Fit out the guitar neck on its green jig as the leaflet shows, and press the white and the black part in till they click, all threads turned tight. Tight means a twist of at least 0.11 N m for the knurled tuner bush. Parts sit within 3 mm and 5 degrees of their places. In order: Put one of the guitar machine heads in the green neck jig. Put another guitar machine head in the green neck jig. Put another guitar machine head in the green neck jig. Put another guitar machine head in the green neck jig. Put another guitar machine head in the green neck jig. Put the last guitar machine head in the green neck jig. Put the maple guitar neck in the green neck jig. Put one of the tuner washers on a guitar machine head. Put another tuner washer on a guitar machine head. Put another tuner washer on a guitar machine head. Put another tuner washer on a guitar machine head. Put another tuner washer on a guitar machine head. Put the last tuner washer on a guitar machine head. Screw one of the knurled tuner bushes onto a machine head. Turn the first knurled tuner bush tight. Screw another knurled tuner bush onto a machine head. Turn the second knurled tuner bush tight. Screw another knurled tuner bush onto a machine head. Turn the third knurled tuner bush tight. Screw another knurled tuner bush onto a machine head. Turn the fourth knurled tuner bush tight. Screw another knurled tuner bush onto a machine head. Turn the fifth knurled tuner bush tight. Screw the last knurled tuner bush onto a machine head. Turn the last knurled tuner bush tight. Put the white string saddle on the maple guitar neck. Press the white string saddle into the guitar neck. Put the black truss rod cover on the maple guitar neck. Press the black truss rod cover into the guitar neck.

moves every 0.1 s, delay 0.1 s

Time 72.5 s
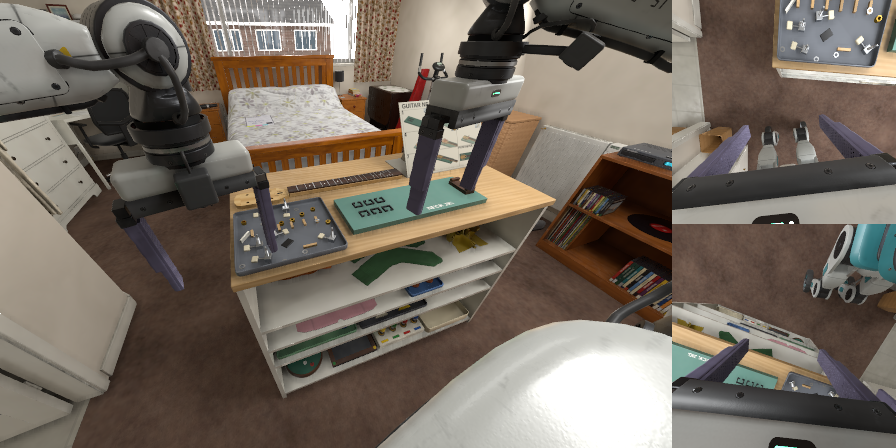C539 R547552335500600500415500447128e610506300 L460567312500600500585500553128e414507253

hold
B503500499
B512500496
B525500493
B537500490
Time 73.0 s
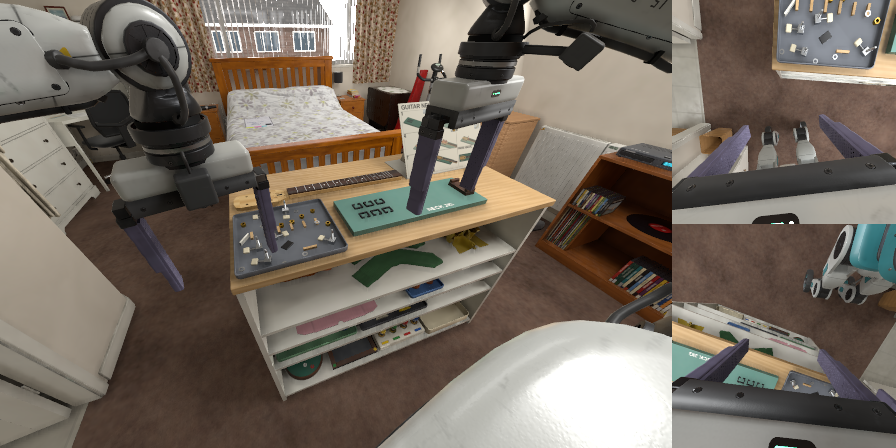C539 R547552335500600500415500447128e610506301 L460567312500600500585500553128e414507253

B547499487
B555499484
B560499482
B563499482
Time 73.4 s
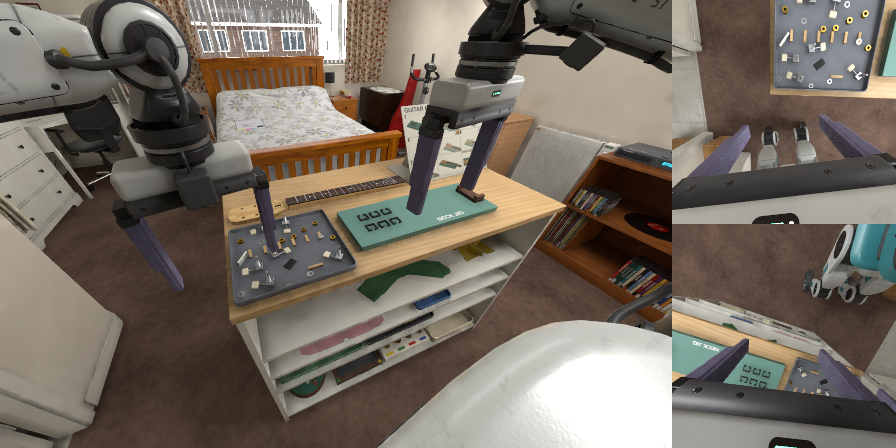C539 R547552335500600500415500447128e610506300 L460567312500600500585500553128e414507253

B564499482
B562499482
B557499483
B550499485
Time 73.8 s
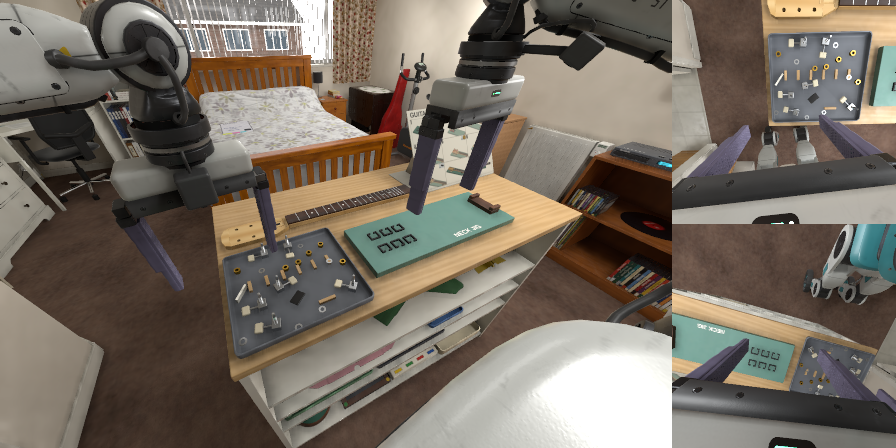C539 R547552335500600500415500447128e611506300 L460567312500600500585500553128e415507252

B542499488
B531500491
B520500494
hold
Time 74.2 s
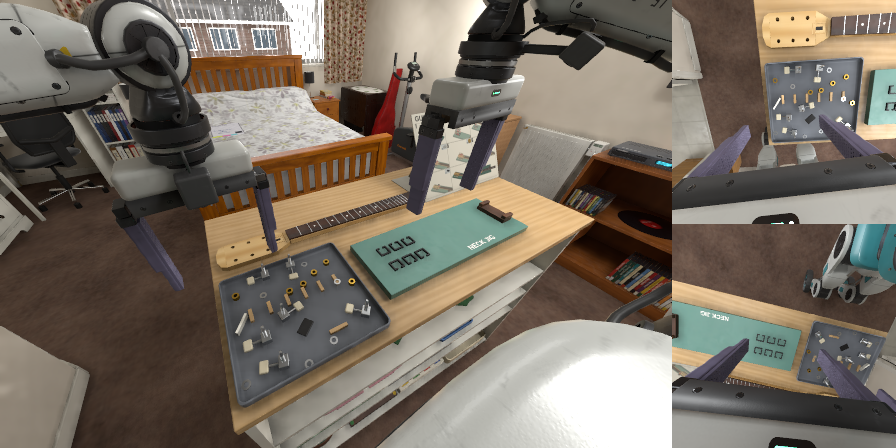C539 R547552335500600500415500447128e611506300 L460568312500600500585500553128e415507252

hold
hold
hold
hold
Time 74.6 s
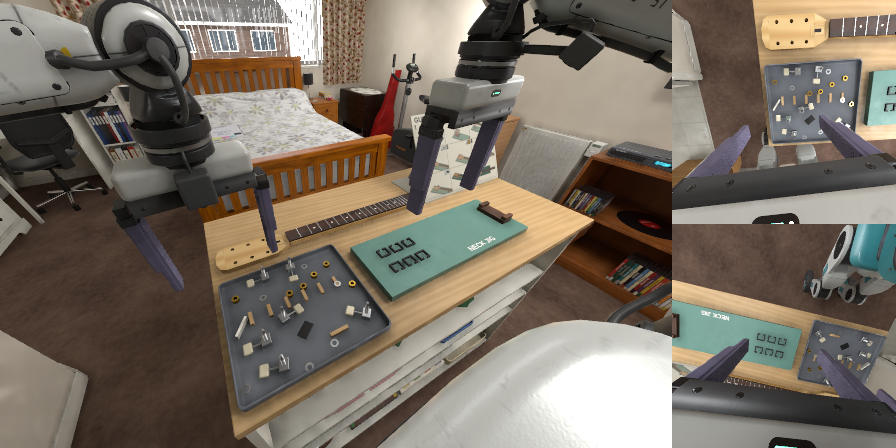C539 R547552335500600500415500447128e610506300 L460567312500600500585500553128e414507253

hold
hold
R500500500500500500460 L497500498500499500500
R500500500500500500460 L491500494500497500500
R500500500500500500460 L478500486500493500500
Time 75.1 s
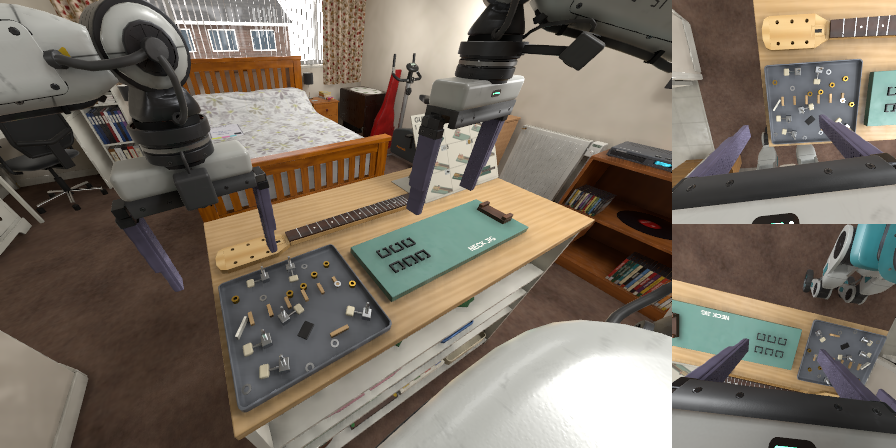C539 R547552335500600500415500447127e610506300 L459567311500600500584500554128e413507251

R500500500500500500460 L467500479500490500500
R499500500500500500460 L459500474500488500500
R500500500500500500460 L455500471500486500500
R500500500500500500460 L454500470499485500500e468500462
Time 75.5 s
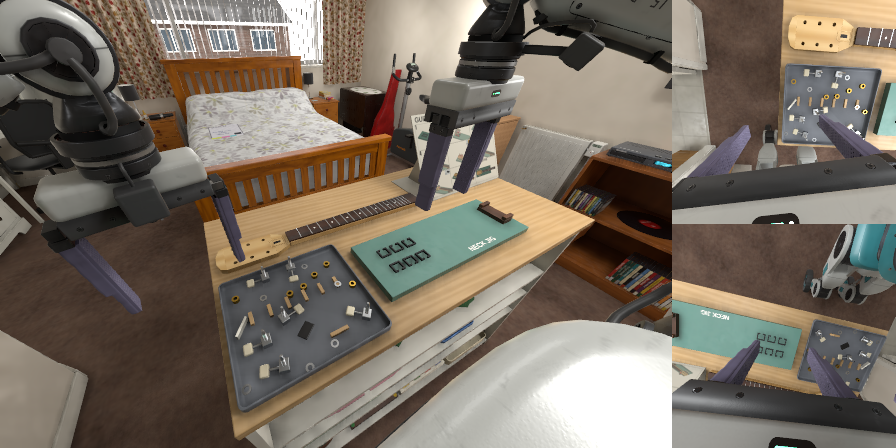C539 R547552335500600500415500447085e610506300 L444567302500600501574499567128e398507239

R500500500500500500460 L454500470499486500500e472500461
R500500500500500500474 L454500471499486500500e475503460
L454500471499486500500e478506460
L454499471499486500500e481506460
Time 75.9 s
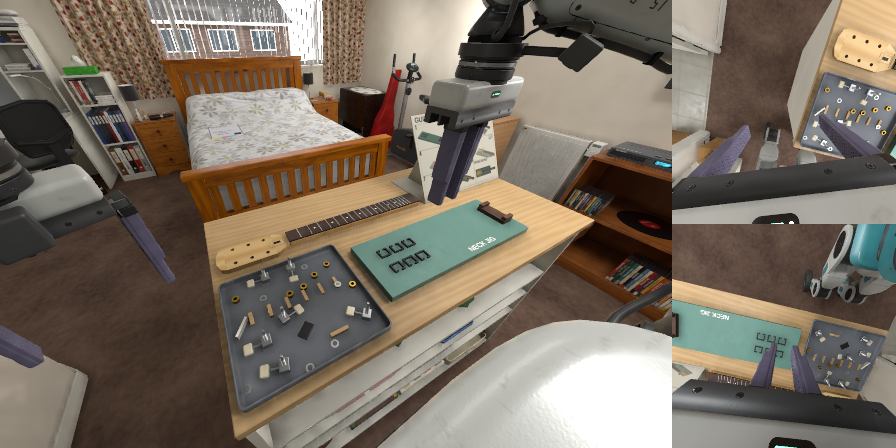C539 R547552335500600500415500447026e610506300 L424568289501600500558499582128e386508221

L454500471499486501500
L454500470499485501500
L454500471500485500500
L454500471500486500500
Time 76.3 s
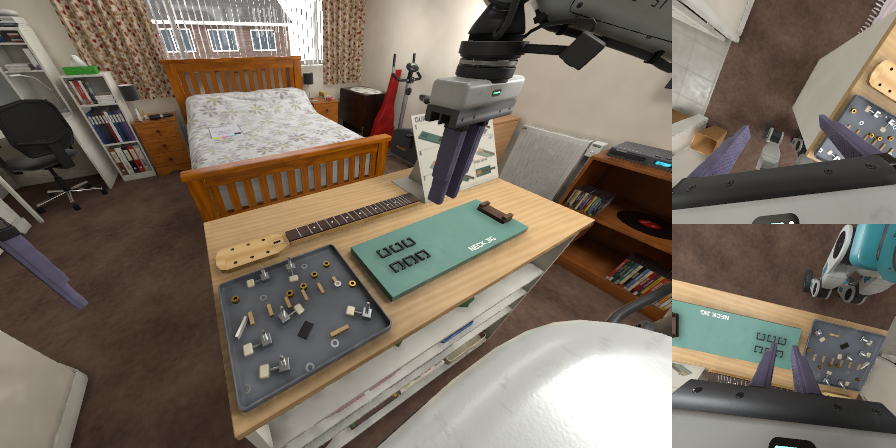C539 R547552335500600500415500447026e610506300 L403567276500600500538500592128e380513203

L456500472499487501500e494509467
L464500477499489501500e497505475
L474500484500492501500e499503482
L486500491499495500500
